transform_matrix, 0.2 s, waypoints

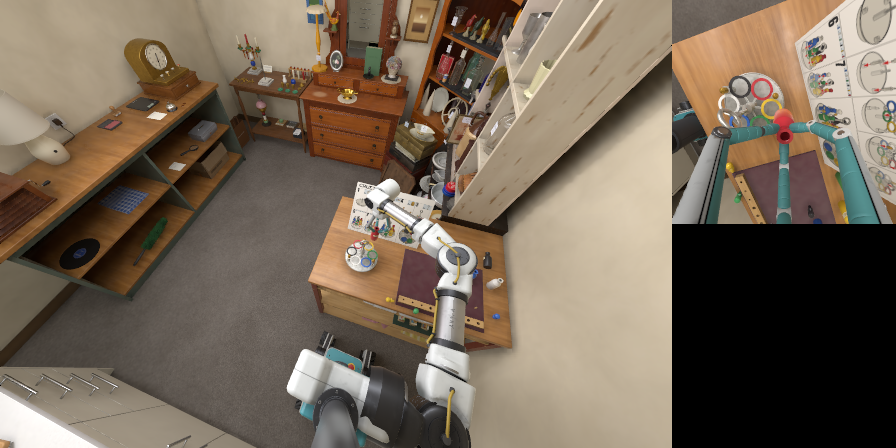R 673 51 1010, 0 0 -100, 71 -70 0, 15, tips 0 -13 198, 13 8 199, -11 7 199. Base. Camera 48 21 1970, 51 20 -84, 37 -93 0
matrix: 0.701 0.713 -0.001 0.673 0.713 -0.701 0.000 0.051 0.000 -0.001 -1.000 1.010; gripper: 0.015; thumb: 0.000 -0.013 0.198; index: 0.013 0.008 0.199; middle: -0.011 0.007 0.199
base: 0.000 0.000 0.000

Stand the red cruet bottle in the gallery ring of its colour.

matrix: 0.545 0.838 0.006 0.641 0.838 -0.545 0.005 0.112 0.007 0.003 -1.000 0.997; gripper: 0.012; thumb: 0.000 0.005 0.191; index: -0.013 -0.007 0.188; middle: 0.015 -0.008 0.188
